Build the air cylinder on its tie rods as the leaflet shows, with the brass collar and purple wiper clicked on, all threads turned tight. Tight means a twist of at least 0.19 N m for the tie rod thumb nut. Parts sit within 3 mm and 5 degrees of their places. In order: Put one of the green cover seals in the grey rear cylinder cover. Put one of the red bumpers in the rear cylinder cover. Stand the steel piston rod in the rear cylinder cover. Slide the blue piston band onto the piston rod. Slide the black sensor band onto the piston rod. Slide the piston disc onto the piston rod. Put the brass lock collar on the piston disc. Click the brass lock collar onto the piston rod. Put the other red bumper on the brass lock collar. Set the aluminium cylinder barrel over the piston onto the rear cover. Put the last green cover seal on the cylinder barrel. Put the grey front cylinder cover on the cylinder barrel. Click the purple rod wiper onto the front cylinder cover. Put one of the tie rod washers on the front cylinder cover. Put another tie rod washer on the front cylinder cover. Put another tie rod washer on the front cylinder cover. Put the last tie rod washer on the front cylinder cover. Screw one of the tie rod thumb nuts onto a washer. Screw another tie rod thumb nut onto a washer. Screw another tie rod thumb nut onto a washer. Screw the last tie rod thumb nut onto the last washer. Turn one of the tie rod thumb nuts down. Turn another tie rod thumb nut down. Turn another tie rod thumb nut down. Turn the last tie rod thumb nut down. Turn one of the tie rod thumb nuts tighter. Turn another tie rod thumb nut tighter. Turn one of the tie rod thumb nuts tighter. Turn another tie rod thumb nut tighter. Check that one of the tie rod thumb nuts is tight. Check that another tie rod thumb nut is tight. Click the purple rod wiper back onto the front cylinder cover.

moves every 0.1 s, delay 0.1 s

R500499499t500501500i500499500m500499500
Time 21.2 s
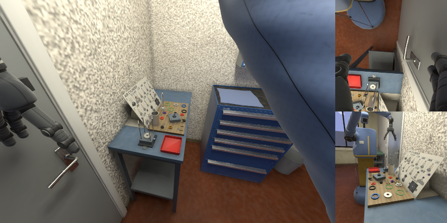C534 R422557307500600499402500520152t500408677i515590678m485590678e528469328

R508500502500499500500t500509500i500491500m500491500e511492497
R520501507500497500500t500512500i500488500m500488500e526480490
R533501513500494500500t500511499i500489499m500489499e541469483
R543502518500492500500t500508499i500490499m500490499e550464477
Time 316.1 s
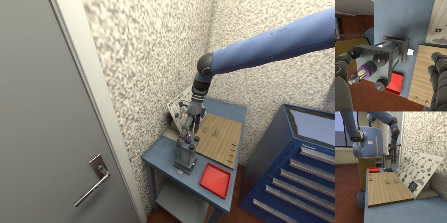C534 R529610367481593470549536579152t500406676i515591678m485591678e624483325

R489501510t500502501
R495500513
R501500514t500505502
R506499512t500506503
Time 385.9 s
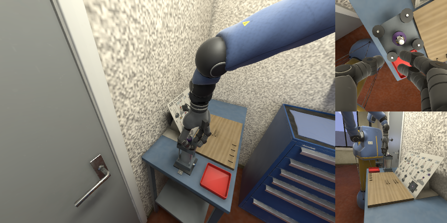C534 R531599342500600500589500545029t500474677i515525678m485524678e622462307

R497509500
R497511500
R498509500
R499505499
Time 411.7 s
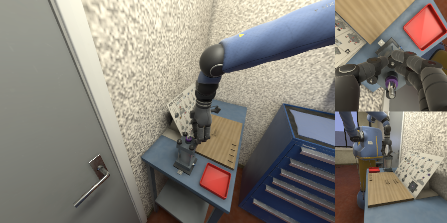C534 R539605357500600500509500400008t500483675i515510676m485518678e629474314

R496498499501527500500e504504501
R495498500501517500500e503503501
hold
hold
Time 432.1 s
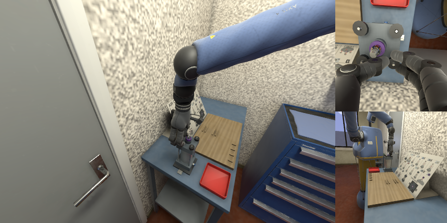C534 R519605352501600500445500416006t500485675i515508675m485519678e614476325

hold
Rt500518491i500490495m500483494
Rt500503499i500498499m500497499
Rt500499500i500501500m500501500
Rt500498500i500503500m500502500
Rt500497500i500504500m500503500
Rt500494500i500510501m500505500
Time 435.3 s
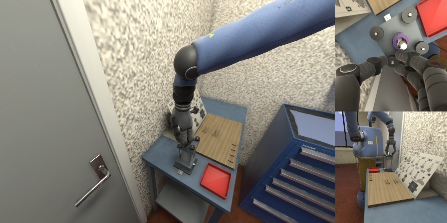C534 R518605352500600500544500410012t500483676i515517677m485517678e612470322

R499498498500510500500m500474488
R498498499500525500500e502504503
R497498499500533500500
R496498499500536500500
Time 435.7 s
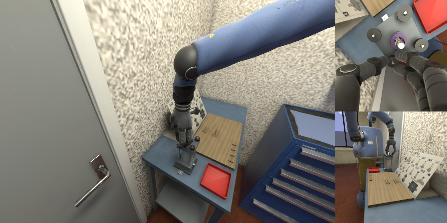C534 R518605352500600500529500404010t500483676i515516677m485515677e612471322

R496498500500536500500e504507504
R497498500501536500500e504506503
R497498501501537500500
R497498501500537501500e506508503
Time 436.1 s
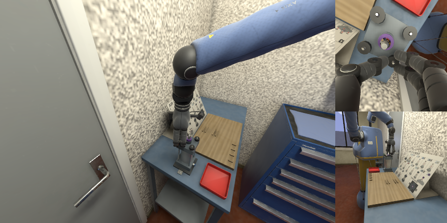C534 R518605352501600500473500404009t500484676i515515677m485516677e613474324

R496498502500527501500
R495498502501513500500
hold
R495498502
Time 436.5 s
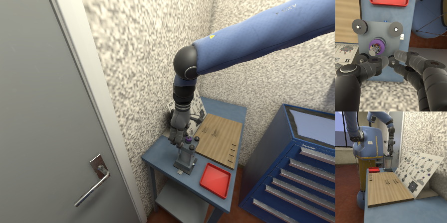C534 R518605352500600500446500416009t500484676i515515677m485516677e613475325

hold
hold
hold
Rt500521490i500485494m500483493
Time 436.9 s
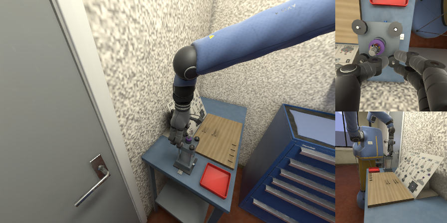C534 R518605352501600500445500416009t500484676i515515677m485516677e613475325

Rt500505498i500496499m500496499
Rt500499500i500501500m500501500
Rt500498500i500502500m500502500
Rt500497500i500502500m500503500
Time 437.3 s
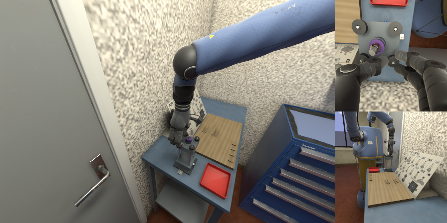C534 R518605352501600500445500416012t500483676i515517677m485517678e613475325

Rt500495500i500504500m500505500
Rt500493500i500505500m500505500
Ri500505500m500504500
Ri500504499
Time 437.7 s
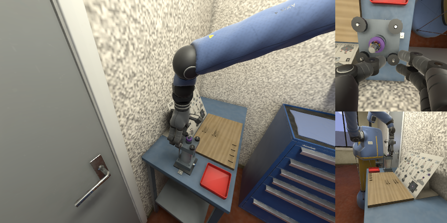C534 R518605353500600500445501416025t500476676i515524678m485523678e614475325

Ri500503500
R500498498500498500500i500499500
R501496497500490500500
R501496497500479500500
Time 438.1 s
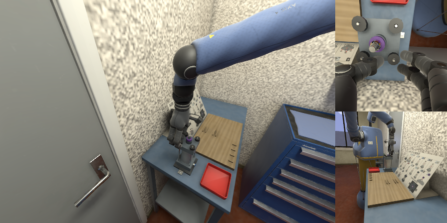C534 R518605353500600500446500416029t500474676i515527678m485524678e614475324

R499497498500465500500e500495496
R498498498500455499500
R497498499500451499500e495493496
R497499498500451499500
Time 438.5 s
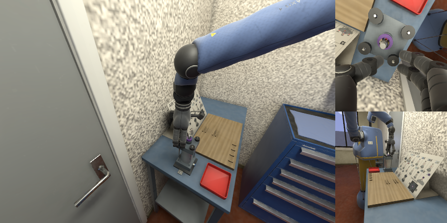C534 R518604352500600500499500400028t500474676i515525678m485524678e613471322

R498500498500462500500e497495497
R499502498500478500500
R499502499500491500500
hold
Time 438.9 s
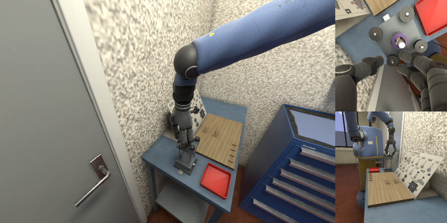C534 R518604352500600500543500410028t500474676i515525678m485524678e612470321

Rt500504500i500496500m500496500
hold
Rt500504500i500496500m500496500
Rt500504500i500496500m500496500
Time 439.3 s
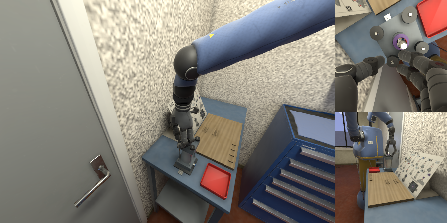C534 R518605352500600500545500411023t500477676i515522678m485521678e612470321

Rt500504500i500496500m500496500
Rt500504500i500496500m500496500
Rt500499500i500496500m500499500
Rt500501500i500499500
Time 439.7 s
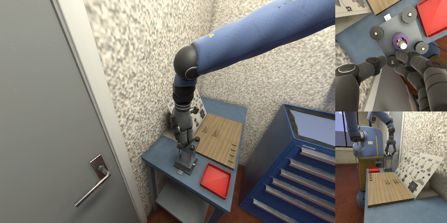C534 R518605352500600500545500410016t500480677i515518678m485518678e612470322

Rt500514494i500491496m500490496
Rt500527488i500482492m500480492
Rt500533482i500476488m500475488
Rt500531483i500476489
R499499499500509500500t500531483m500476489
R498498499500523500500i500476489
